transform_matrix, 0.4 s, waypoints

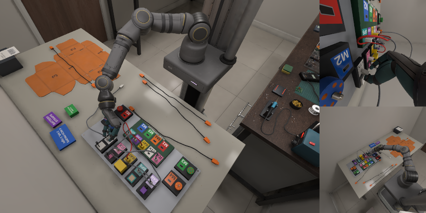R 652 25 49, 70 12 -71, -7 99 10, 13, tips 13 21 104, 13 56 106, 6 37 60. Base. Camera 747 357 696, -45 -36 -82, -67 74 5
matrix: -0.712 -0.070 0.699 0.652 0.022 0.992 0.121 0.025 -0.702 0.102 -0.705 0.049; gripper: 0.013; thumb: 0.013 0.021 0.104; index: 0.013 0.056 0.106; middle: 0.006 0.037 0.060
base: 0.000 0.000 0.000

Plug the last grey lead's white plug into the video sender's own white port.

matrix: -0.742 -0.117 0.660 0.653 -0.002 0.985 0.174 0.024 -0.670 0.128 -0.731 0.057; gripper: 0.011; thumb: 0.013 0.022 0.104; index: 0.013 0.055 0.106; middle: 0.006 0.037 0.062
